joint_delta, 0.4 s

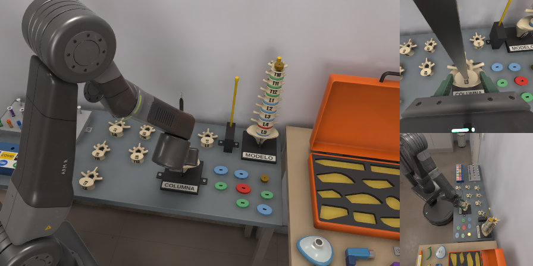R joints 0 34 105 69 25 -101, 517 67 115, 47 40 -79, 65 -76 0, 63. Torso joints 413. Base. Camera 110 -445 903, 47 50 -72, 75 -66 3

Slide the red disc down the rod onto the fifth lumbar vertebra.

R517485518501510485500 B500500500
